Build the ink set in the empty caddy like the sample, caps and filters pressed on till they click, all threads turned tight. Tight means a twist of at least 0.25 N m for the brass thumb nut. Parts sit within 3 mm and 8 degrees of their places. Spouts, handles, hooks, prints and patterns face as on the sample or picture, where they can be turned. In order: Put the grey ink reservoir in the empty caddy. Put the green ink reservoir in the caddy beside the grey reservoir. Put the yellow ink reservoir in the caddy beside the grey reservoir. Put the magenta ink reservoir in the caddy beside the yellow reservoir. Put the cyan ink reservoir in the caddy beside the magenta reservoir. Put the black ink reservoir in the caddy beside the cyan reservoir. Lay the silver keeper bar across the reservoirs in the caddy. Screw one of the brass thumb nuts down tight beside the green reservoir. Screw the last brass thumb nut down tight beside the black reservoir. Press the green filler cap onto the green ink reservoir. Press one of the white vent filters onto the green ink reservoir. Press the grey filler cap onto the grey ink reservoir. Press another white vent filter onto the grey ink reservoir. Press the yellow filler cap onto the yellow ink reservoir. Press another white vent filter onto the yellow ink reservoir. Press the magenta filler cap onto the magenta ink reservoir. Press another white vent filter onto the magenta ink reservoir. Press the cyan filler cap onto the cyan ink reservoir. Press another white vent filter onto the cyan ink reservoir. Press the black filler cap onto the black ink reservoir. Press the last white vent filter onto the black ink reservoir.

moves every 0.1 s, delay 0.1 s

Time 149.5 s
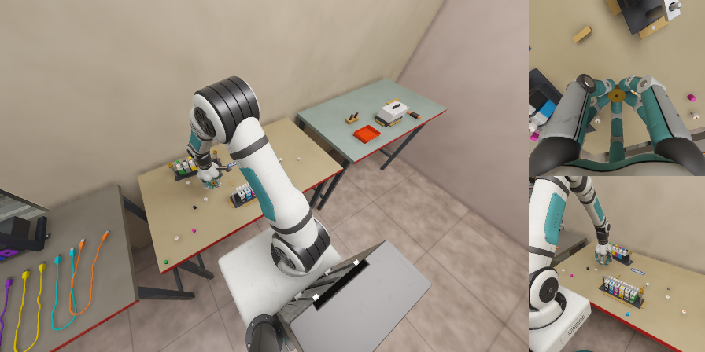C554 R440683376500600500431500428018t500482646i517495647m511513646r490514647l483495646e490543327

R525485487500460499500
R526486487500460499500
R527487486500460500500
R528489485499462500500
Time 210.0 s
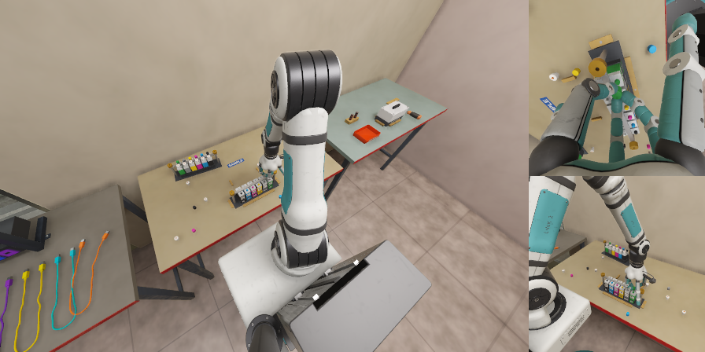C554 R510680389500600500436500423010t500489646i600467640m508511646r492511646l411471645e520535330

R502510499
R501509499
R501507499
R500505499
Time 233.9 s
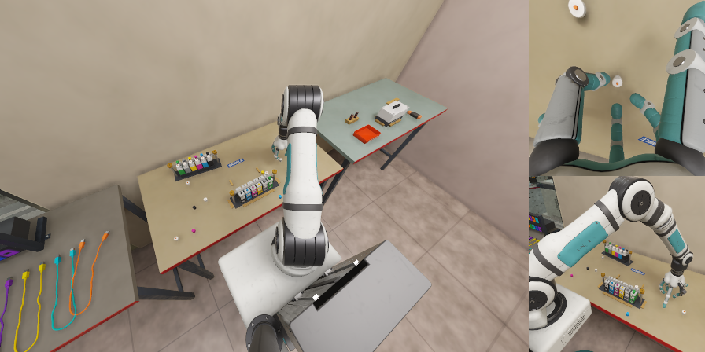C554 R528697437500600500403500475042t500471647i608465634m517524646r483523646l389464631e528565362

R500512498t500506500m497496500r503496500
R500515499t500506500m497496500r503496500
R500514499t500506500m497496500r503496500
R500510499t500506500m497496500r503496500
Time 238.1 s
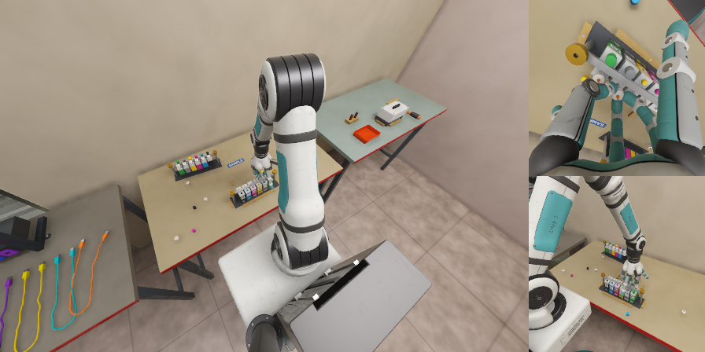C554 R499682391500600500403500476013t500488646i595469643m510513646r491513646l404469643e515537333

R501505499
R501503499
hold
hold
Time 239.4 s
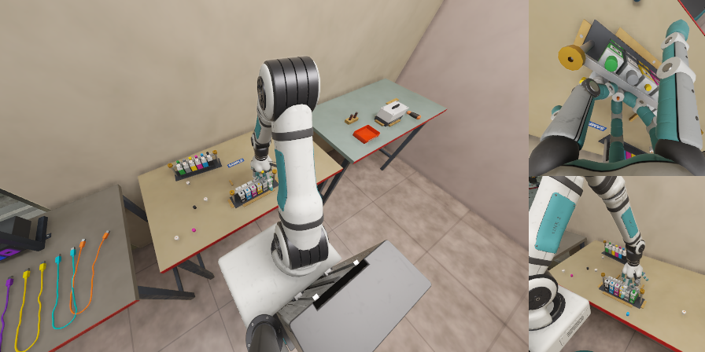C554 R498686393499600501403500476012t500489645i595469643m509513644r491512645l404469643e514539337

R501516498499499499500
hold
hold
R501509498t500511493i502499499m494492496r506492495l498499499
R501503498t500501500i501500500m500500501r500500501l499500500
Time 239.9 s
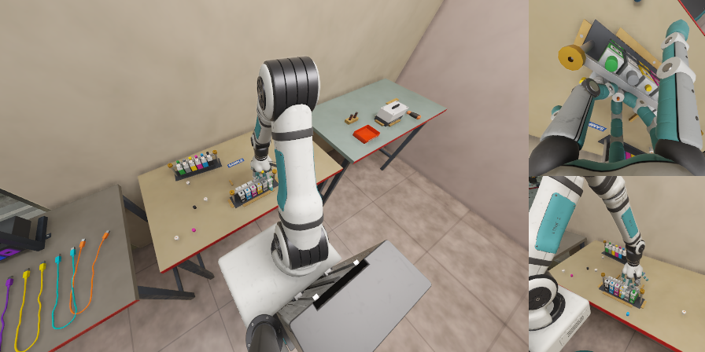C554 R499686393500600501403500476012t500489646i595469643m509513644r491512645l404469642e514539337

R501499499t500499500r500501500
R501497499m500501500l501500501
R501497499t500500499m500500499r500500499
Rt500499499i502499499m501501499r500500499l498499499
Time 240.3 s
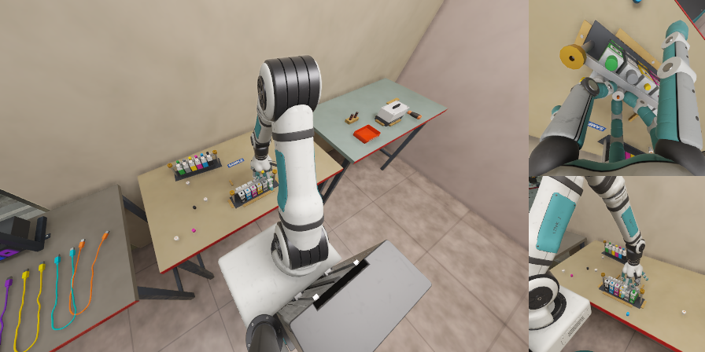C554 R499685391500600500403500475016t500487646i594470644m510515646r490514646l404469643e514539335

Rt500494499i505498496m503504499r497504499l495499497
R501498499t500486500i510496493m507510501r494509501l492498494
R501497499t500486500i514495490m507510501r493509501l488496491
R501496500t500486502i513496490m505506502r496506502
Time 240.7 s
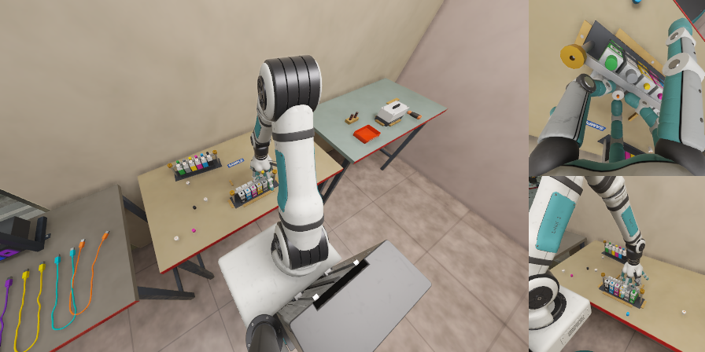C554 R499684391500600500403500475025t500482645i598468641m513519645r487517645l401468641e514538335

R502489502t500488503i509497492r499502501l493497494
R502481505501497500500t500489503i504499496m500499501l496499497
R503475516501486500500i504499496m499498500l496499497
R503475526500475500500t500501501
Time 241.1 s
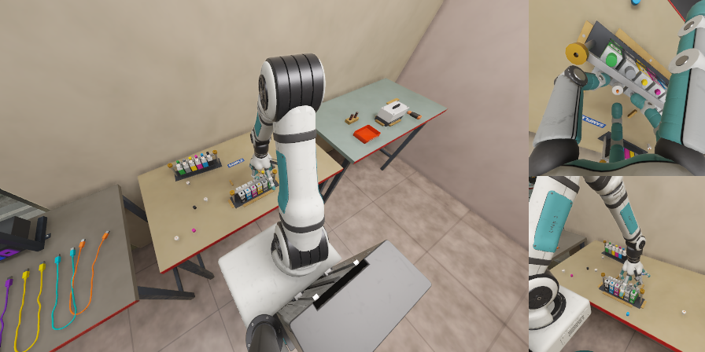C554 R499679393500600500404500472045t500467647i609465633m518524647r484523647l394465635e516536331

R503486534500469500500t500505500i504499496l496499496
R502501536500466500500i504498496l496499496
R502522532500470500500t500503499l497499497
R502537524500477500500
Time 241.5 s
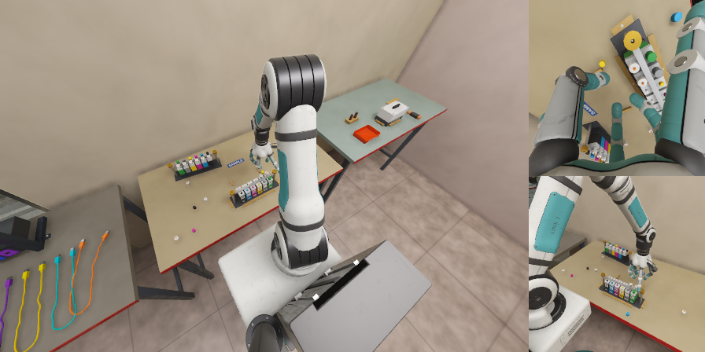C554 R500674405500600500423500436041t500471647i609465633m517523646r484523647l390464631e516539336

R502542514500486500500t500501500
R501538506501493500500i504499496
R501529502
R501519500501499501500i503499497
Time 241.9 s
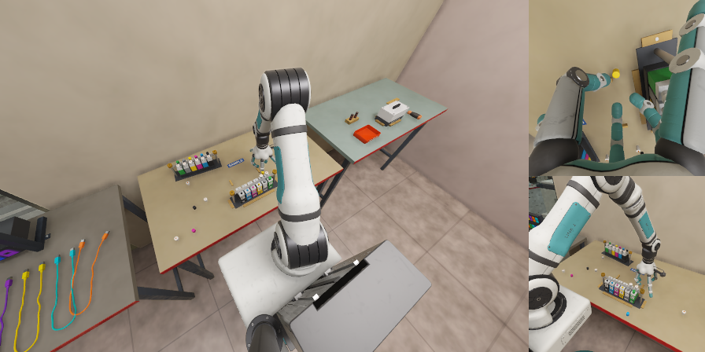C554 R500691413500600499441500419041t500472647i610464631m517523646r484523647l388464630e514550349

R501510499i503499497
R500504499
hold
hold
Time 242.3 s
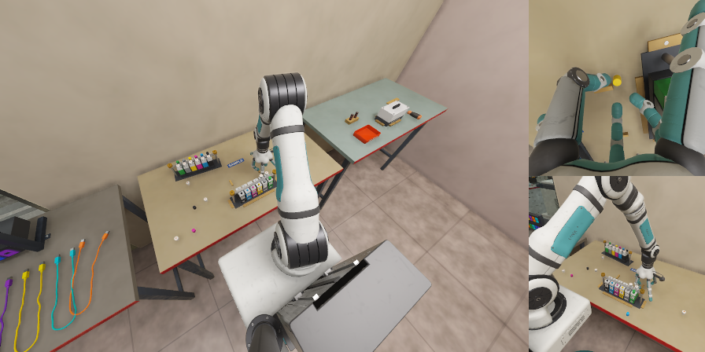C554 R500697413500600500442500419040t500472647i611464631m517523646r484523647l388464630e513553352

hold
R501501499t500504500i501500499m498497500r502497500
R501504499t500505500m497496500r503495500
R501509499t500505500
R501513499t500505500m497496500r503495500
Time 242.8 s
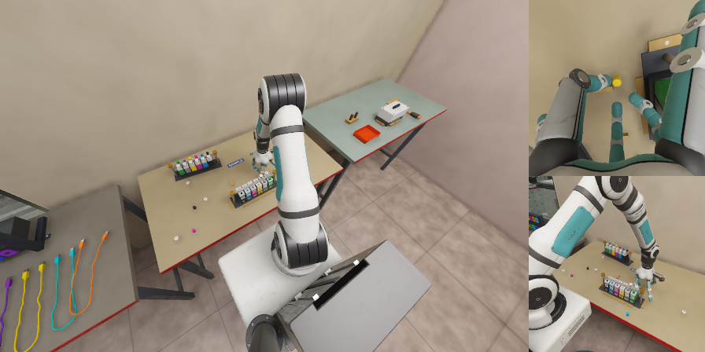C554 R500698413500600500441500419033t500476647i611464631m515520647r486520647l388464630e513554353

R501515500t500505500m497496500r503495500
R500514500t500505500m497496500r504495500
R500510499500500499500t500505500m497496500r504495500
R501505499t500505500m497496500r504495500
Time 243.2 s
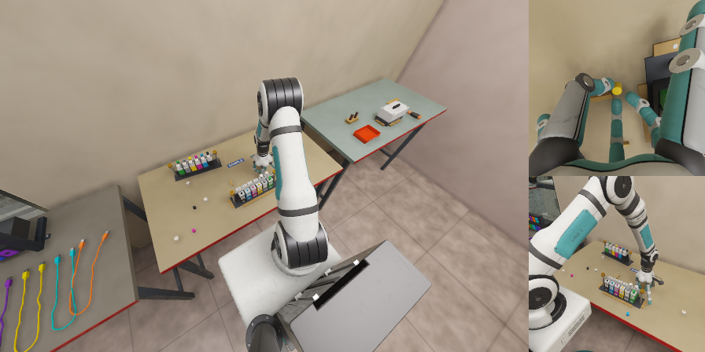C554 R500704413500600500441500419022t500482647i610464632m512516647r489515647l388464630e512558356

R501502499t500505500m497496500r504495500
Rt500505500m497496500r504495499
Rt500501500m497495500r501498499
Rt500502499m499499499r502497498
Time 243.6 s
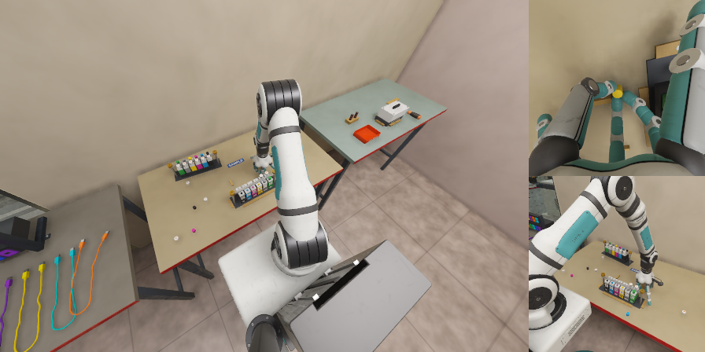C554 R500705413501600500441500419012t500486648i610464632m509512647r492511648l388464630e512559356

Rt500508495i501499499m496495496r505493495l501500501
Rt500515491i498500501m493491493r508489492l506502505
Ri495502504r508489493
R500497499i494502505l506502505
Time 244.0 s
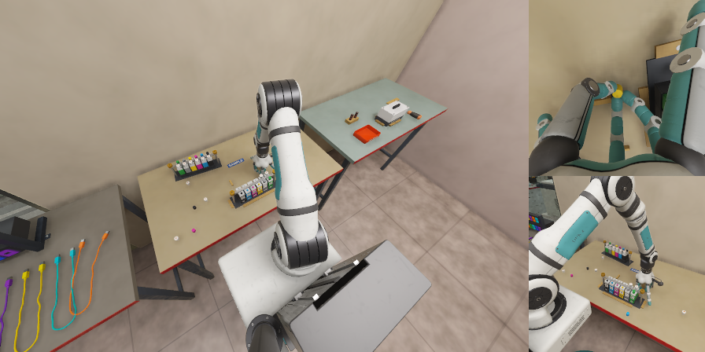C554 R500706413501600500441500419010t500487646i609464633m508511647r493510647l391465632e512559356

R500494499t500513493i494502505l506502505
R500487499i494502505l506502505
R501478499i494502504l506502504
R501463498i495502503r507489493l506502504
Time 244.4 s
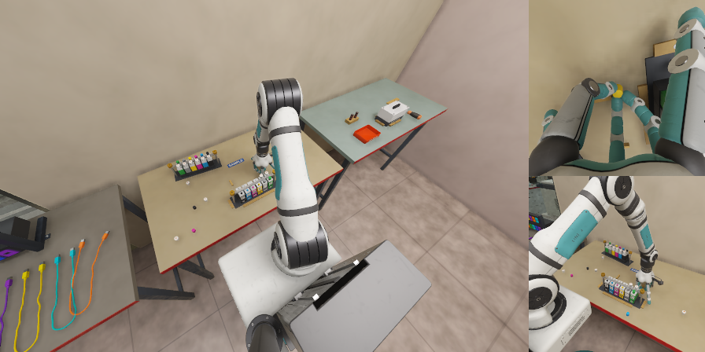C554 R500703413501600500441500419010t500487647i603466638m508511647r493510647l397467637e512557355

R500451496l507502504
R499446492i496501503m493491493l507502504
R499446488500501500500t500515491i494502503m492489492r508487491l506502503
R498450479499502500500t500517490i496501502m491488492r509486491l505502503
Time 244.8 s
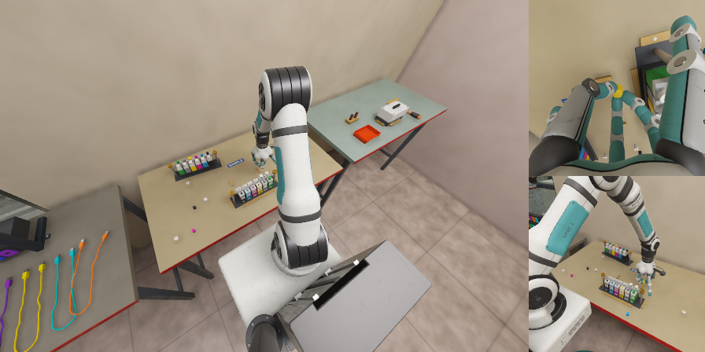C554 R500684411501600501441501419010t500487647i598468641m508511646r493510647l404469642e515546344

R496459469499502500500t500518489i500500499m491488491r510486490l505501502
R494480458500503501500i498501501
R494500451500503501500t500517489i496501502
R494516454499503500500
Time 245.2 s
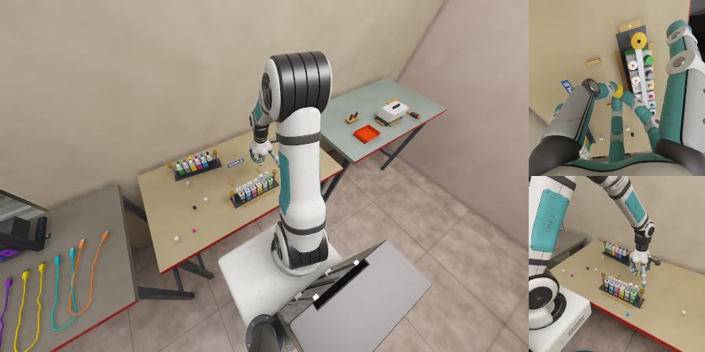C554 R498668399500600501439501421009t500488647i594469643m508511646r493510647l411471645e517534328

R495522462
R497520472499501500500
R499514482
R500508490
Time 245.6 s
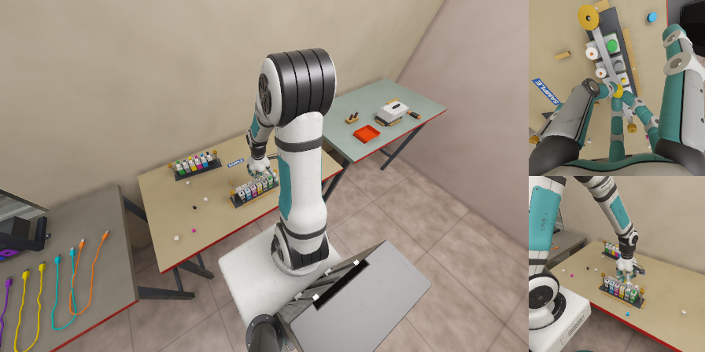C554 R496676382500600500436500423009t500488646i590471645m508511646r493510647l411471645e515532324

R500504495
hold
hold
hold
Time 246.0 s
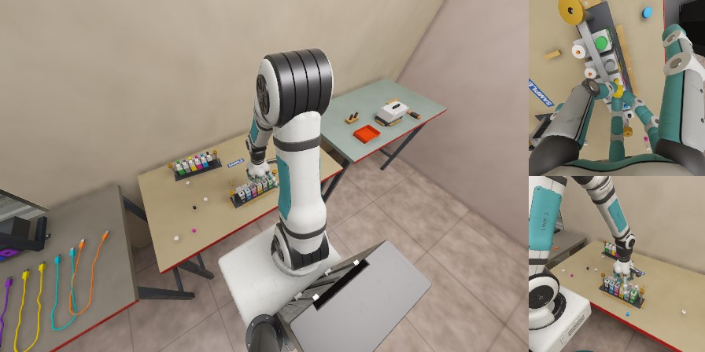C554 R496678380500600500436500423009t500488646i590471645m508511646r493510647l411471645e515532324

hold
R501500499
R501501499
R501504500
R500506501
R500508501
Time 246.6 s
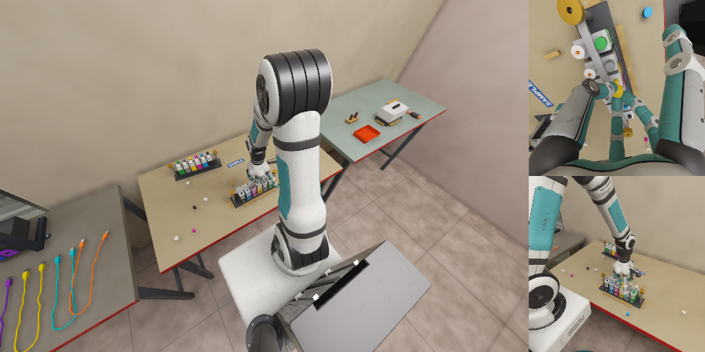C554 R496679380500600500436500423009t500488646i590471645m508511646r493510647l411471645e515533325

R501510500
R501509500
R501507500
R501505499
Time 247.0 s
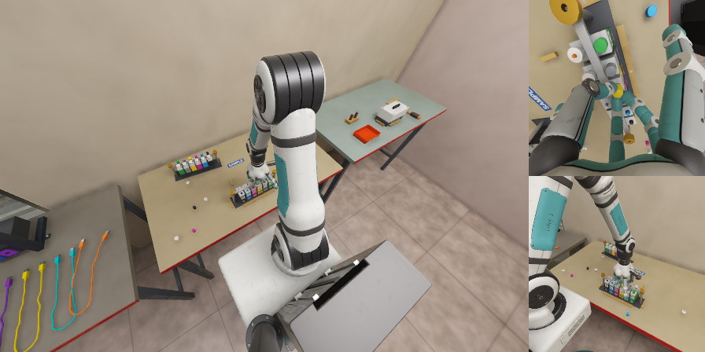C554 R495683380500600500436500423009t500488646i590471645m508511646r493510647l411471645e513535328

R501503499
hold
Rt500512493i498501500m494491494r507489493
hold
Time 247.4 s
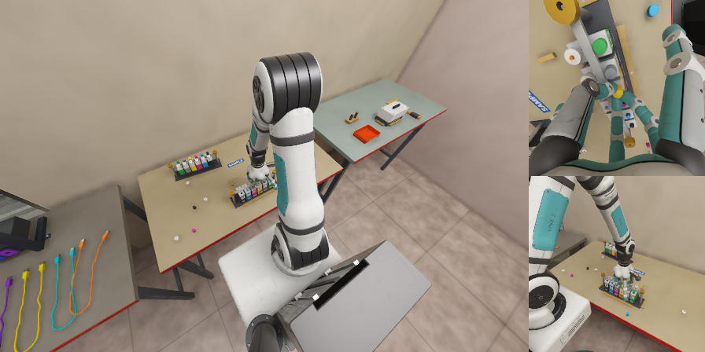C554 R495685380500600500436500423009t500488646i590471645m508511646r493510647l411471645e513536330

Ri499500500m493491494
Rt500514492i501500500m492489493r509488492
R501502499501501500500t500516491m491488492r510486491
R501505499t500517489m490487490r510485489
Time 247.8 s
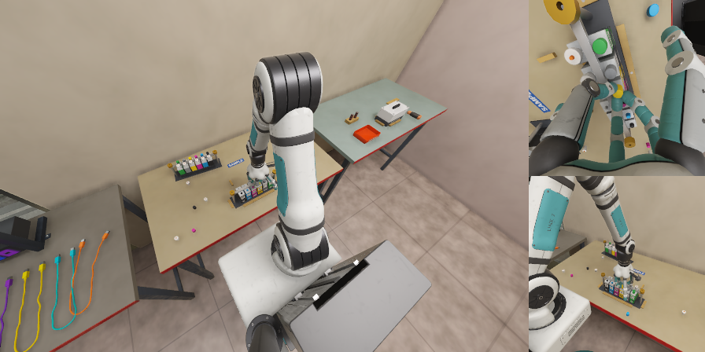C554 R495685380500600500436500423010t500488646i589471645m508512646r493510647l411471645e513536330

R501508500t500519488m489485489r511483488
R501511500t500521486m488484488r512482486
R501513500t500522484m488483487r513481485
R501516500t500522485
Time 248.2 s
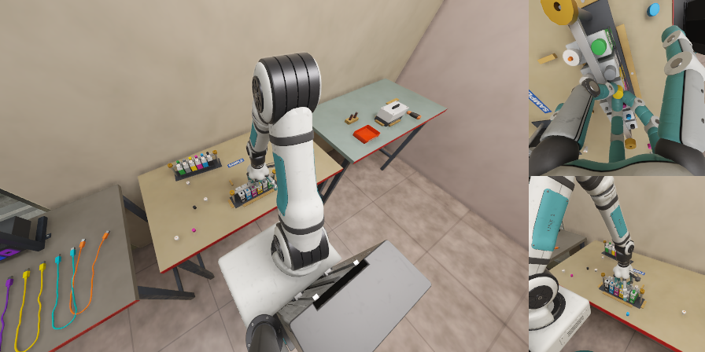C554 R495686381500600501435501424009t500489646i589471645m508511646r494510647l411471645e512536331

R501516500
R501517500m488483488
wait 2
R501510500t500511494m494491495r507490494
R501504500t500499500m500499500r500499500
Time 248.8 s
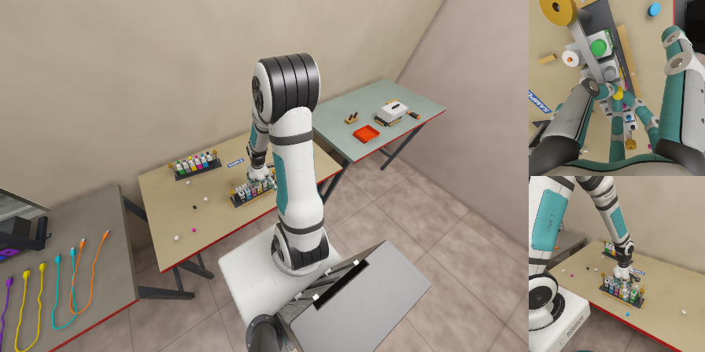C554 R495686381500600501435501424009t500489645i589471645m508512646r494510646l411471645e512536332

R501500500499499500500m500501500r500501500
R501498500m500501500
R501498500t500500499m500501499r500501499
Rt500499499m501501499
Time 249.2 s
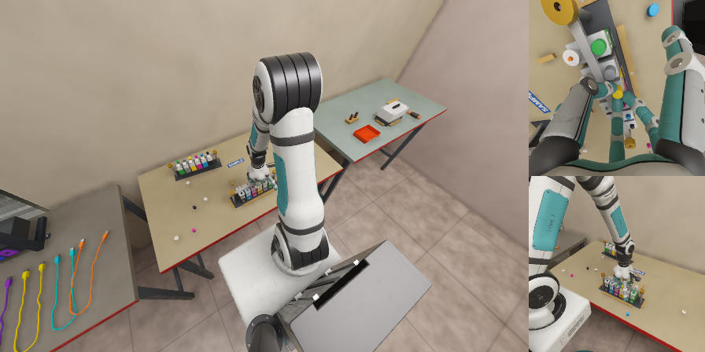C554 R495685380500600500436500423013t500487646i589471645m509513646r492512647l411471645e513536330

Rt500495499i502499499m503503499r497504499l498500499
R500498500t500490500i512496493m506507500r493508499l488496494
R500497500t500484501i516495491m507509501r491511500l484495491
R501495500t500481502i516495490m507509502l487496492
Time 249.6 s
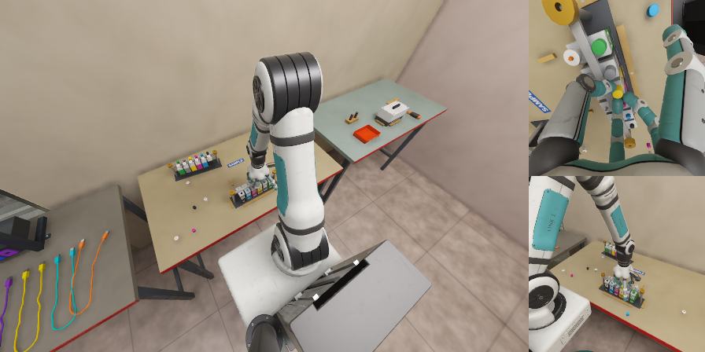C554 R495685380500600500436500423020t500483644i592470644m511516645r490515646l408470644e513536330

R500487499t500490501i512496491m504505501r494506501l488496491
R496479498500502500500t500494502r498502501l490497492
R479477495500506500500t500501501i504499496
R460480492500510500500t500503500i504499496
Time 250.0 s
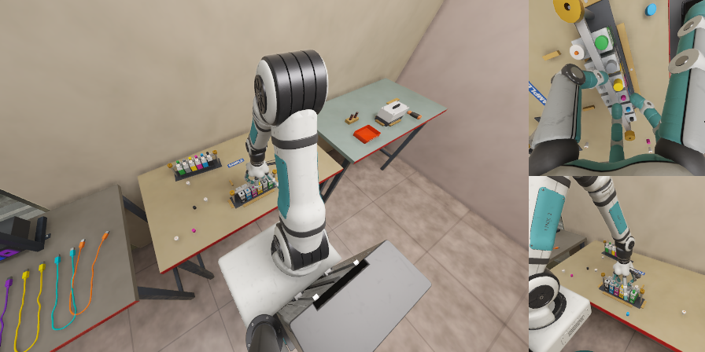C554 R494680380500600501435500424045t500467646i609465633m517524647r483524646l391464633e514533325

R448488490500513500500
R443497488500514501500t500502500i502499498l499500499
R442505488499515501500i502499498
R443509489499515501500
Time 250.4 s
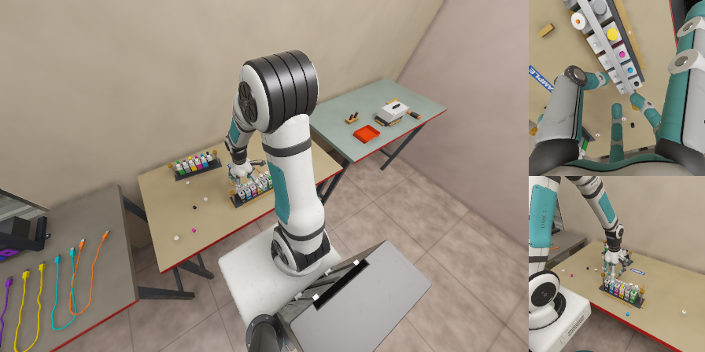C554 R474674376500600501422501437043t500470646i609465633m517524647r483524647l388464630e507533321

R444512489500515501500i504499496l498499498
R444514489500514501500
R445518489500514501500l498499498
R447522489500514501500
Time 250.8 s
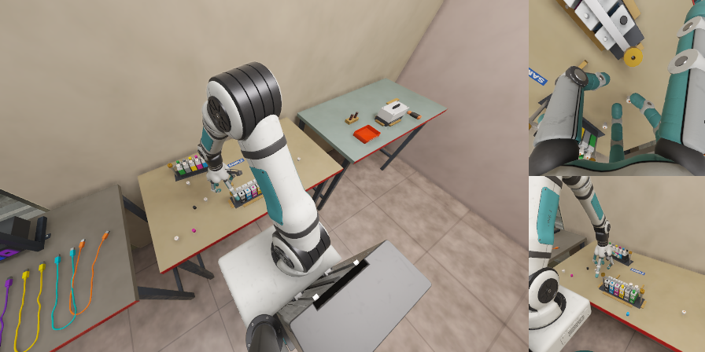C554 R446680370501600500409501458043t500470647i609465633m517524647r483524647l387463629e490541324

R453525491500512501500
R462527493500510501500
R476524495500507501500
R488519497
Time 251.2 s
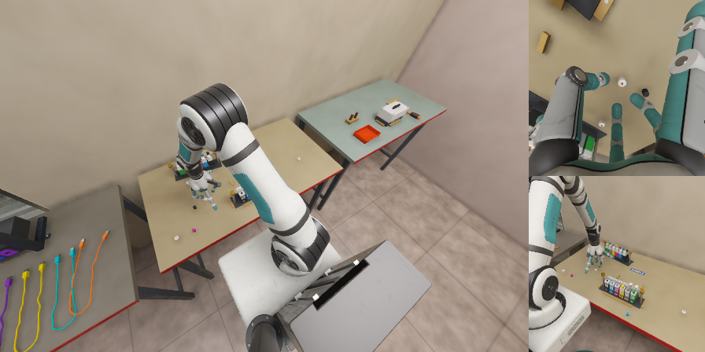C554 R427691366501600500403501474043t500470647i609465633m517524647r483524647l387463629e477551327

R496511499500501501500
R500505500
R501501500
hold
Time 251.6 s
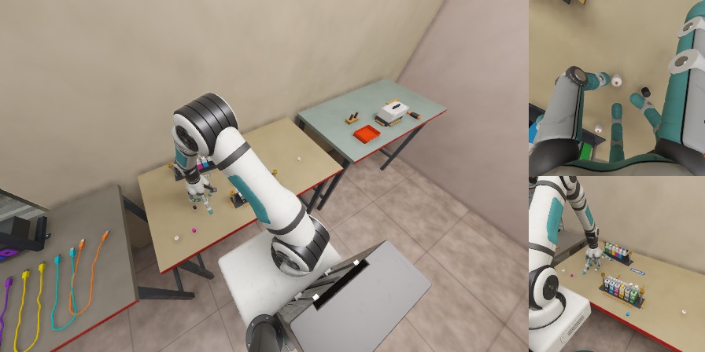C554 R424696366500600500403500476043t500470647i609465633m517524647r483524647l387463629e475553328

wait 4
R502499500
hold
hold
hold
R502500500t500504500m498497500r502497500
R502503500t500505500m497496500r503495500
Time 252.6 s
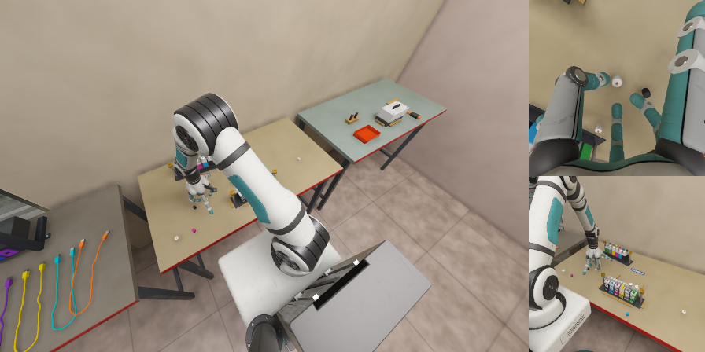C554 R425696366500600500403500476043t500470647i609465633m517524647r483524647l387463629e475553328

R501509500t500505500m497496500r503495500
R501513500t500505500m497496500r503495500
R501514500t500505500m497496500r504495500
R501513499t500505500m497496500r504495500
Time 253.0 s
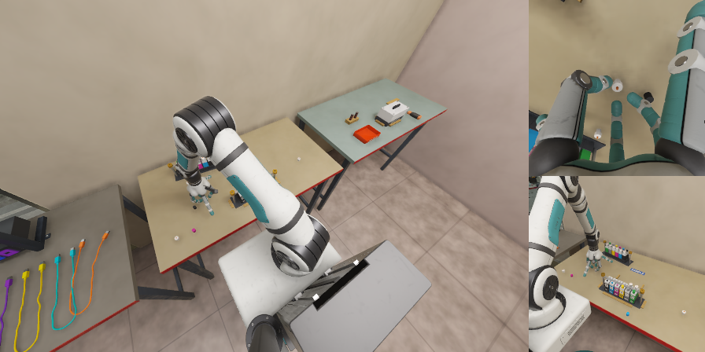C554 R425701366500600500403500476031t500477647i609465633m514519647r486518647l387463629e474556329

R502510499t500505500m497496500r504495500
R502505500t500505500m497496500r504495500
R501502500t500505500m497495500r504495500
Rt500505500m497495500r504495499
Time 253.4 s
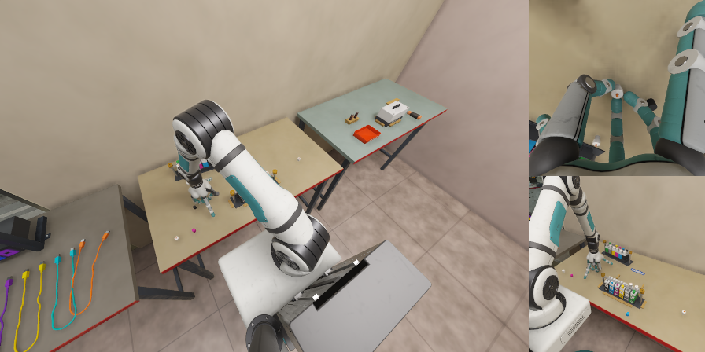C554 R425705366500600500403500476017t500484647i609465633m510514647r491512648l387463629e472559330

Rt500501500m497495500r501498499
Rt500504497m498497498r503496497l501500500
Rt500511493i501499499m494493494r506491494l503501503
Rt500514492i497500502m493492493r508490493l506502505
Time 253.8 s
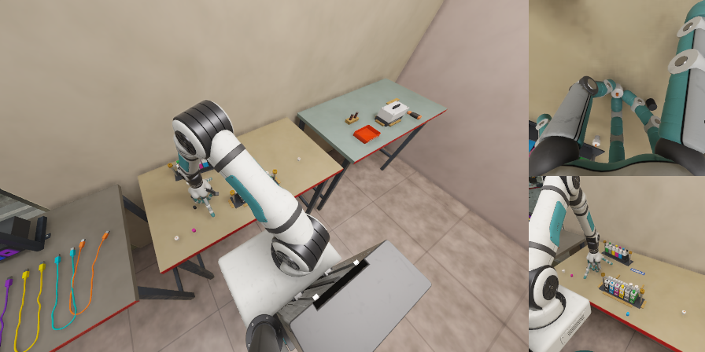C554 R425705366500600500403500476014t500484647i609465633m509512647r492511647l388463630e472559330

Ri495501504l506502505
R502497500i494502505l506502505
R502494500i496502503m494491494l506502505
R503487500l506502505
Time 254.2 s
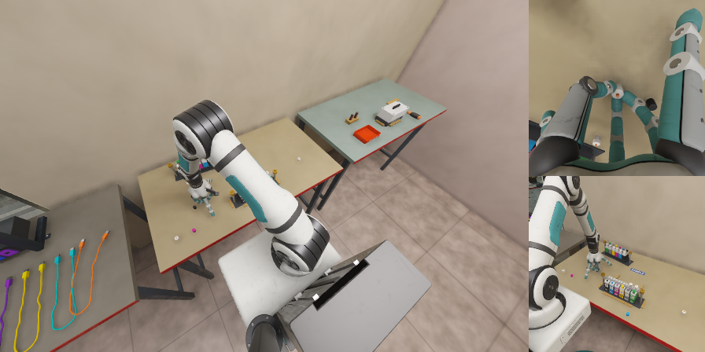C554 R425704366500600500403500476013t500485646i602466638m509512647r492511647l394465635e472558330

R507480501i498501501r507490493l506502504
R519473505i497501502r507489493l506502504
R533469509i496501503l505502503
R544470512t500513493i495501503l506502503
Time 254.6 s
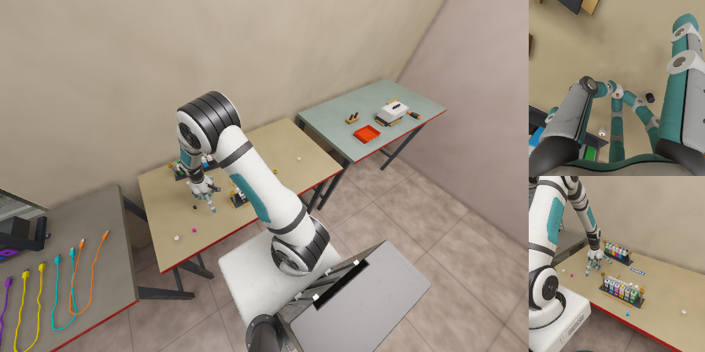C554 R430695368500600501403500476013t500485646i599468640m509512646r492511647l401468640e477553329

R549473514t500514492i498500501m493490493r508489493l505502503
R550476515t500516491i501500499m492489492r509488492l505502503
R551479515t500517490i500501500m491488491r510487491l505502502
R552481514i498501501l503501501
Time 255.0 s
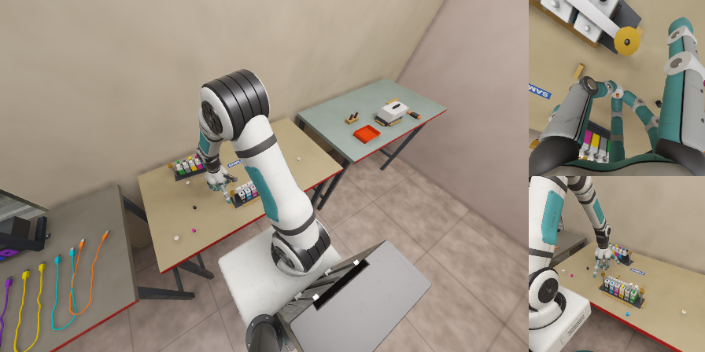C554 R453683375499600500403500476012t500486646i597469642m509512646r493510647l408470644e494540327

R553483514l502501501
R554486515
R554489516i497501501
R550493515
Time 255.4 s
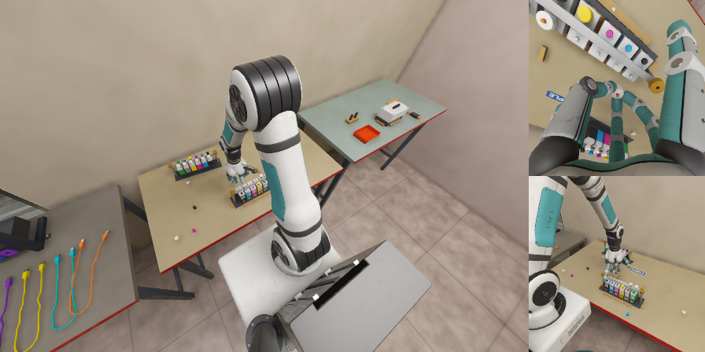C554 R476677382499600500403499476012t500486646i594470643m509512646r493510647l410471645e507535326

R545496513
R534500509i497501501l501500500
R522502505
R511503503
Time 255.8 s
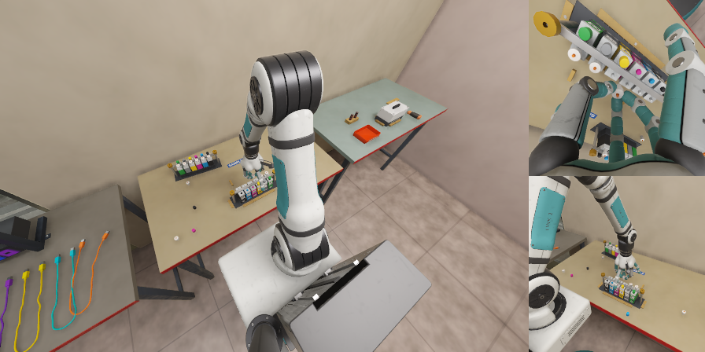C554 R490677386500600500403500476012t500486646i590471644m509512646r493510647l411471645e512534327

R506502501
hold
R501499499
hold
hold
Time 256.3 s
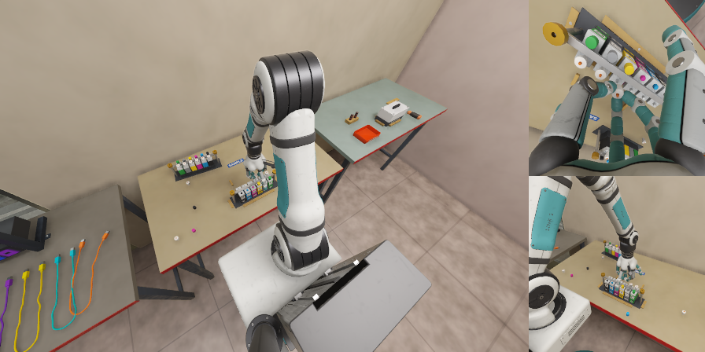C554 R491678387500600500403500476012t500486646i590471645m509512646r493510647l411471645e513535328

hold
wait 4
R500501499
R500502499
R501504500
